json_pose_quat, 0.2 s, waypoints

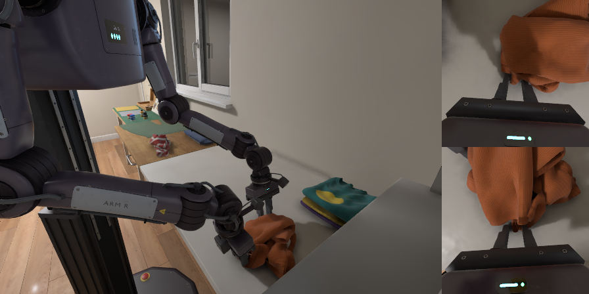R 404 -96 815, 20 16 -97, 61 -79 0, 28. L 495 64 816, 15 -19 -97, -79 -61 0, 28. Base. Camera 386 -486 1305, -7 92 -39, 100 7 -1
{"right": {"position": [0.404, -0.096, 0.815], "rotation": [0.042, -0.938, -0.321, -0.122], "gripper": 0.028}, "left": {"position": [0.495, 0.064, 0.816], "rotation": [0.053, 0.892, -0.436, 0.109], "gripper": 0.028}, "base": [0.000, 0.000, 0.000]}

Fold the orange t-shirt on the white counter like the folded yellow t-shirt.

{"right": {"position": [0.404, -0.096, 0.814], "rotation": [0.044, -0.939, -0.320, -0.119], "gripper": 0.022}, "left": {"gripper": 0.022}}
